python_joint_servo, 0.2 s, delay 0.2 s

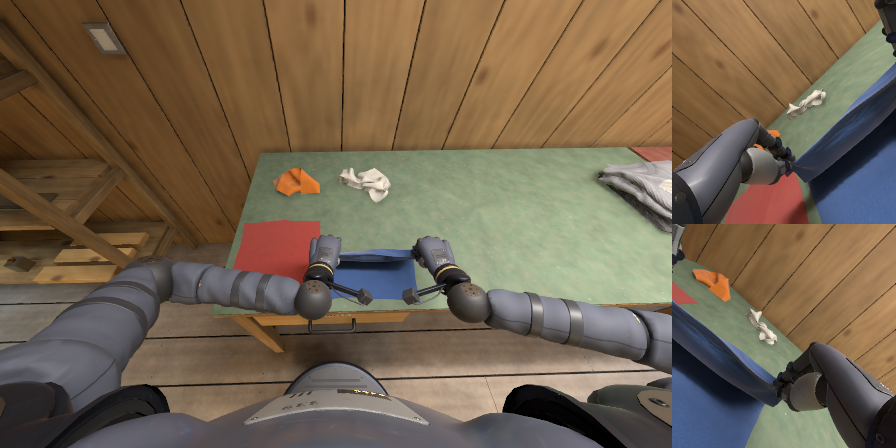R joints 36 67 -83 131 -25 -62 93, 452 -229 898, 46 -1 -89, 88 11 46, 0, tips 14 41 124, 22 51 126, 3 48 125, -12 47 122, -27 49 110. L joints 50 26 -98 120 -18 -89 88, 455 8 899, 47 -2 -88, -87 17 -46, 0, tips 14 -44 124, 23 -51 126, 8 -51 126, -12 -47 121, -27 -49 109. Torso joints 749. Base. Head 0 52. Camera 125 0 1453, 62 0 -79, 0 -100 0
right.servo_j([0.622, 1.171, -1.450, 2.285, -0.444, -1.075, 1.622])
right.gripper.move(0.000)
right.move_thumb(0.014, 0.041, 0.124)
right.move_index(0.022, 0.051, 0.126)
right.move_middle(0.003, 0.048, 0.125)
right.move_ring(-0.012, 0.047, 0.122)
right.move_little(-0.027, 0.049, 0.110)
left.servo_j([0.875, 0.455, -1.707, 2.096, -0.320, -1.558, 1.543])
left.gripper.move(0.000)
left.move_thumb(0.014, -0.044, 0.124)
left.move_index(0.023, -0.051, 0.126)
left.move_middle(0.008, -0.051, 0.126)
left.move_ring(-0.012, -0.047, 0.121)
left.move_little(-0.027, -0.049, 0.109)
torso.move(0.749)
base.move(0.000, 0.000, 0.000)
head.move(0.000, 0.907)

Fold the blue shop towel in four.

right.servo_j([0.461, 1.150, -1.502, 2.251, -0.785, -1.150, 1.772])
right.move_thumb(0.019, 0.075, 0.106)
right.move_index(0.018, 0.029, 0.116)
right.move_middle(0.005, 0.040, 0.120)
left.servo_j([0.775, 0.442, -1.824, 2.074, -0.575, -1.620, 1.615])
left.move_thumb(0.019, -0.076, 0.107)
left.move_index(0.018, -0.030, 0.116)
left.move_middle(0.005, -0.039, 0.120)
left.move_little(-0.028, -0.049, 0.109)
